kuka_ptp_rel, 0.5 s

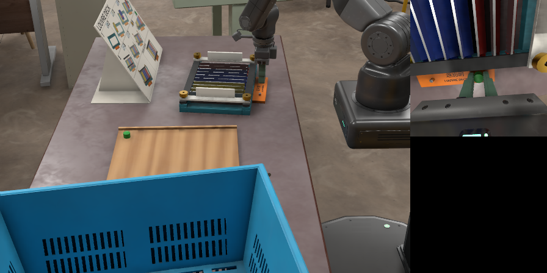R joints 39 55 97 0 28 -32, 369 -337 24, 0 0 -100, -13 -99 0, 19. Torso joints 481. Base. Camera 517 1530 951, 2 -85 -53, -100 -1 -2

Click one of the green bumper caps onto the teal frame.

PTP_REL {A1 0.06, A2 -0.06, A3 -0.04, A4 0.25, A5 0.10, A6 -0.26}
GRIP(31.8)
